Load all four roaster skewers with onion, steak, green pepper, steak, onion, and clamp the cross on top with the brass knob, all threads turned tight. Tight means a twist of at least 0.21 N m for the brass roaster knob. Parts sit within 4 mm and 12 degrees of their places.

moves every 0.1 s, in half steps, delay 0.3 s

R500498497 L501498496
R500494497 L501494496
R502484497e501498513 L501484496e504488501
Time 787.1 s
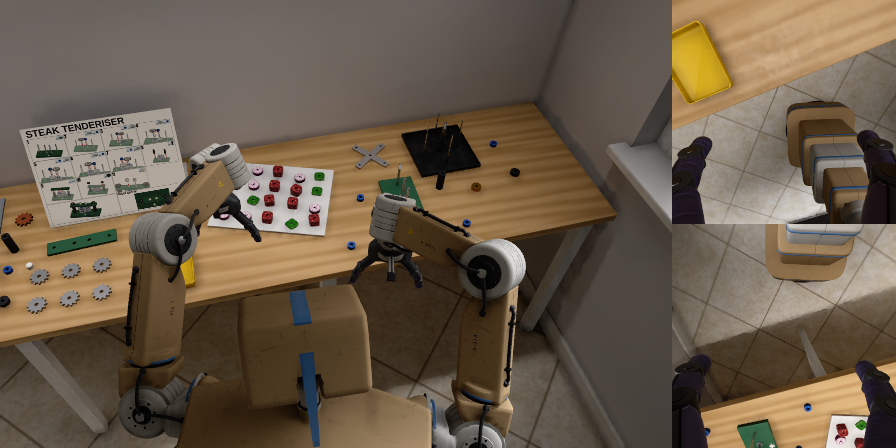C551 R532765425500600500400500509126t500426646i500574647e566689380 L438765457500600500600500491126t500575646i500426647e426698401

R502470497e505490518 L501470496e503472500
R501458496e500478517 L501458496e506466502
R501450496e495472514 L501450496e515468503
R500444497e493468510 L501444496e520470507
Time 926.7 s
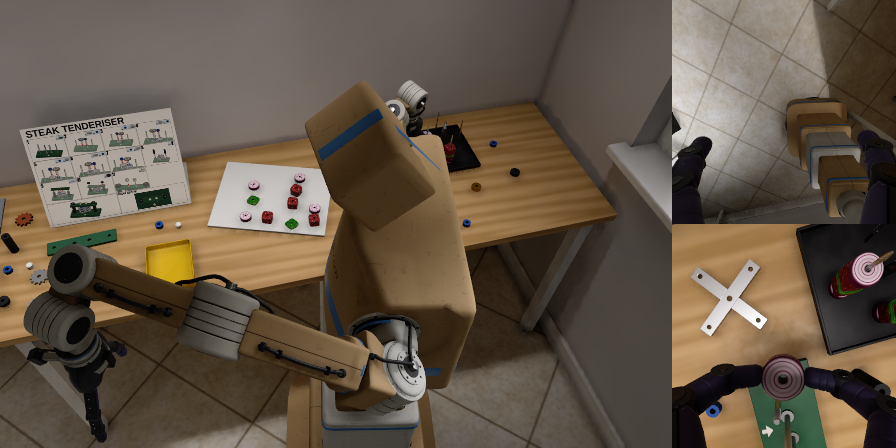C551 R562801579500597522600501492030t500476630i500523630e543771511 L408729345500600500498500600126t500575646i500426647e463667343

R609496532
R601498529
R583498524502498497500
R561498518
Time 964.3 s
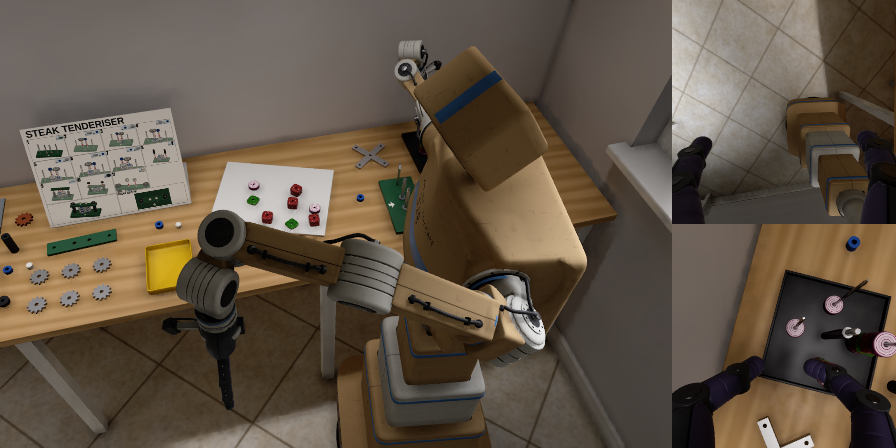C551 R575794618530594516548500412036t500473646i500526646e578755549 L457725357500600500492500600126t500575646i500426647e513662357

R418510477498462503500
R416514473498462503500
R411516470498462503500
R408520465498462503500
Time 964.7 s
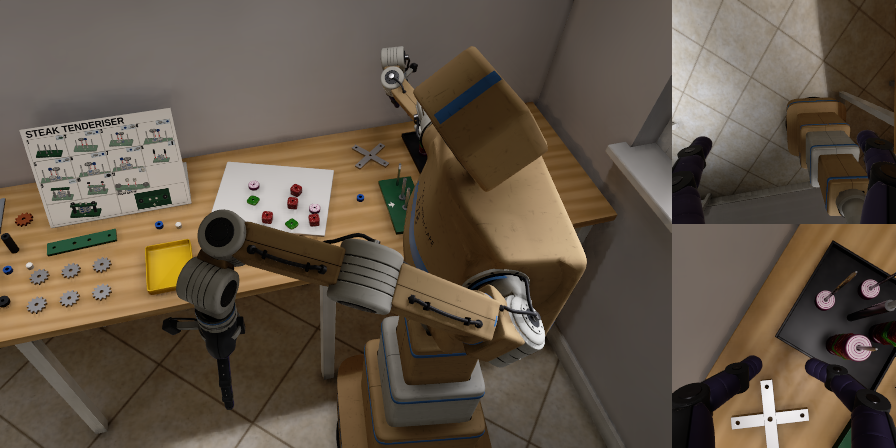C551 R554797614522595523574499432038t500472646i500527647e571760545 L457725357500600500493500600126t500575646i500426647e513662357

R407520459498464503500
R406516454498468503500
R409514449498474503500
R410510444498478503500
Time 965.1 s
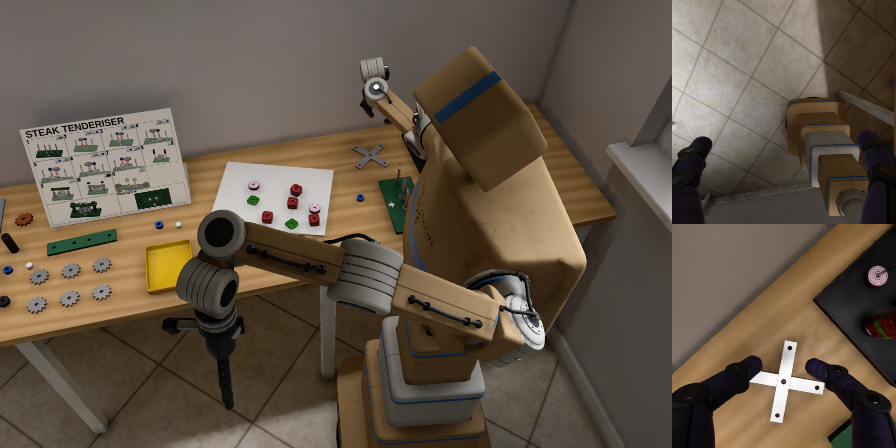C551 R534802607514595527590499456038t500472646i500527647e564764541 L457725357500600500493500600126t500575646i500426647e513662357

R410506440498482503500
R412502434496488502500
R417500430496494502500
R419498427495500504500
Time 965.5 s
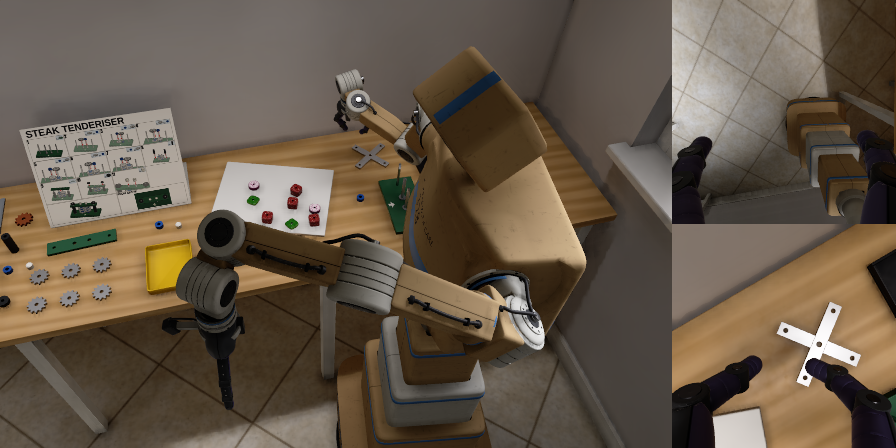C551 R513805595508596527596500472038t500472646i500527647e557766538 L457725357500600500492500600126t500575646i500426647e513662357

R422500423495506504500
R426502421496510502500
R429504416496516502500
R433508411496522502500
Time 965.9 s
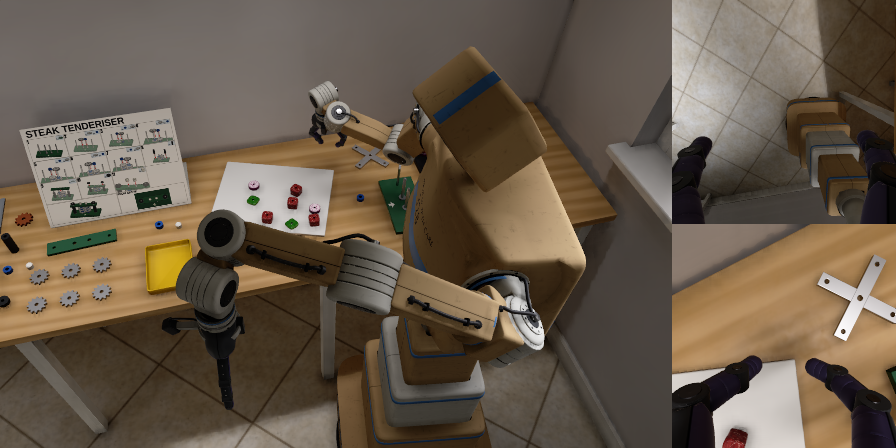C551 R494806580507597525596500473038t500472646i500527647e548765537 L457725357500600500493500600126t500575646i500426647e513662357

R439514413496526502500
R447518422496526502500
R462526442498520503500
R478530462499514502500
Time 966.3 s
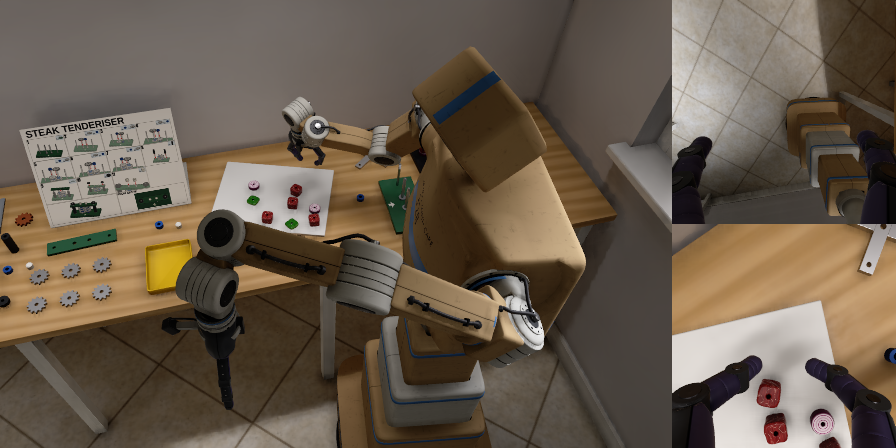C551 R479808561510597522591500459038t500472646i500527647e536763533 L457725357500600500493500600126t500575646i500426647e513662357

R493518483499506502500
R500504493
hold
hold
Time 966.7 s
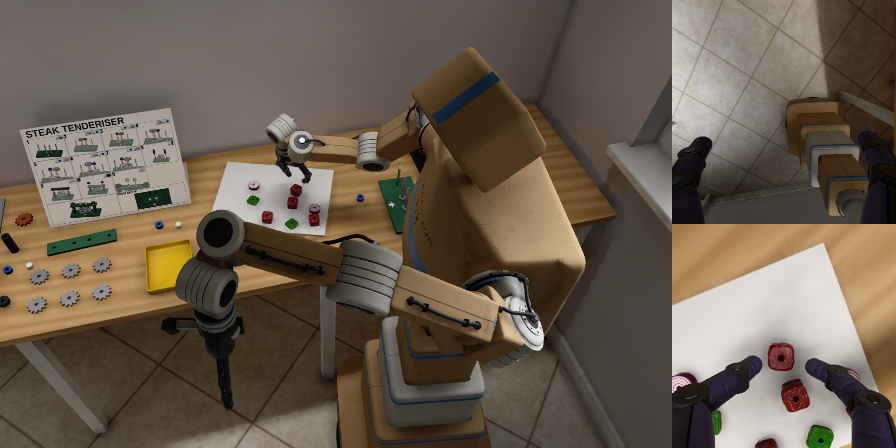C551 R473814553512597520586500449038t500472646i500527647e530763527 L457725357500600500493500600126t500575646i500426647e513662357

hold
hold
R500514500
R499530502500502500500e481498482
R500540500e476498476
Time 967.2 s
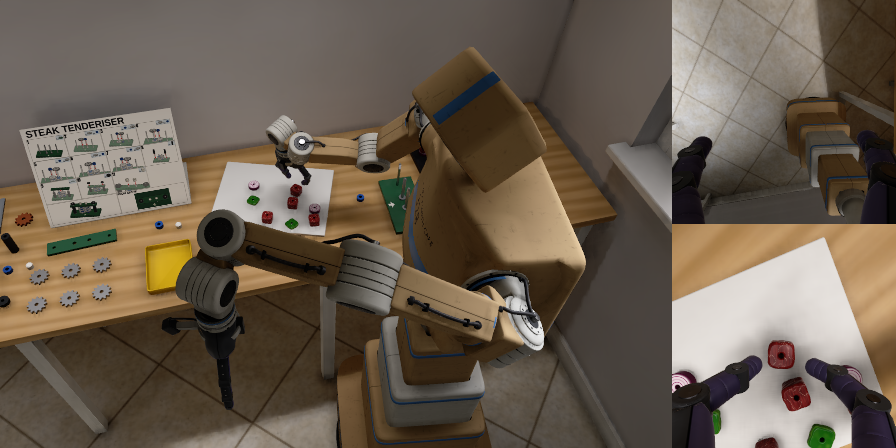C551 R473814552511597520586500449038t500472646i500527647e530764527 L457725357500600500492500600126t500575646i500426647e513662357

R503544500e479500471
R503536500e482500473
R504522498e486500478
R504508498
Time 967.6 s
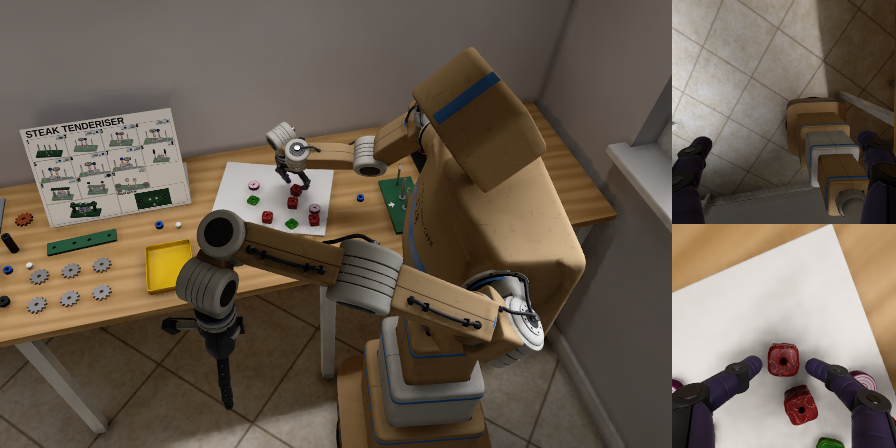C551 R473823553512597519586499449038t500472646i500527647e527764523 L457725357500600500493500600126t500575646i500426647e513662357

hold
hold
R501496498t500506500i500495500
hold
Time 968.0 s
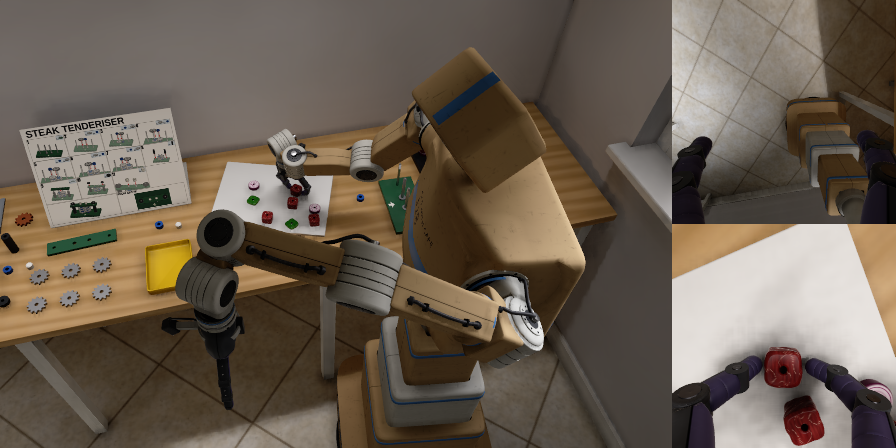C551 R473827553512597519586500449038t500472646i500527647e526764520 L457725357500600500493500600126t500575646i500426647e513662357

Rt500506500i500495500
Rt500506500i500494500
Rt500504498i500494498
Rt500507497i500489496
Rt500510496i500484494
hold
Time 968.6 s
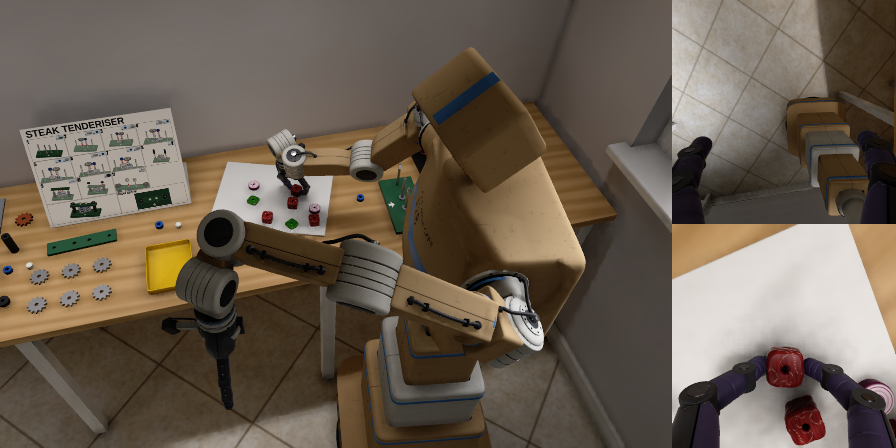C551 R473827553512597519586500449028t500478647i500523647e526764520 L457725357500600500493500600126t500575646i500426647e513662357

Rt500511496
hold
Rt500510497
hold
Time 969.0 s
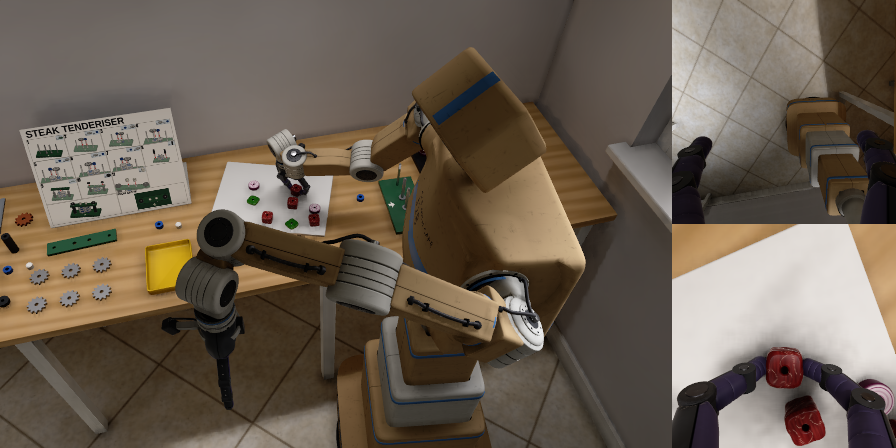C551 R473827553512597519586500449026t500479646i500521646e526764520 L457725357500600500493500600126t500575646i500426647e513662357

hold
hold
R504494498
hold
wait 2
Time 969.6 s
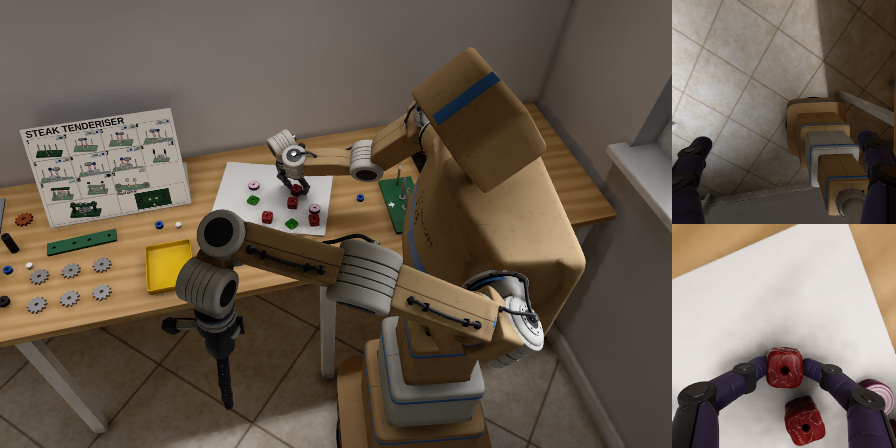C551 R473827553512597519586500449026t500479646i500522646e526764520 L457725357500600500493500600126t500575646i500426647e513662357

R503474500e491492509
R503450502500498500500e494486525
R512432514500490500500e510486548
R527428528500480500500
